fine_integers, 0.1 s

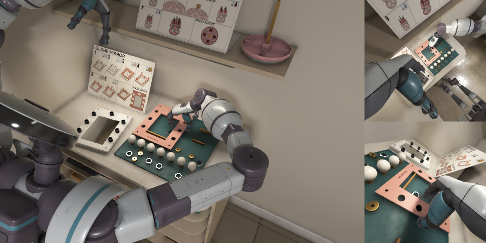R 776 -127 47, 0 0 -100, 5 100 0, 66, tips 21 15 153, 33 101 154, 9 101 154. L 575 154 587, -68 0 -74, -71 27 65, 119, tips 21 14 152, 30 -130 154, 6 -130 154. Base. Camera -89 -512 1017, 65 28 -70, 42 -91 3
77614,-12674,4735,764,31403,54,6613,2115,1451,15335,3344,10092,15450,932,10116,15436,57465,15386,58738,15020,-19820,-5799,11900,2140,1356,15192,2991,-12964,15358,579,-13015,15447,0,0,0

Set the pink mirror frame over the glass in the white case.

77604,-12664,3644,755,31382,59,6641,2123,1438,15334,3419,10123,15449,954,10084,15435,57475,15374,58721,15019,-19817,-5797,11900,2141,1352,15194,2991,-12961,15359,579,-13013,15448,0,10,-1
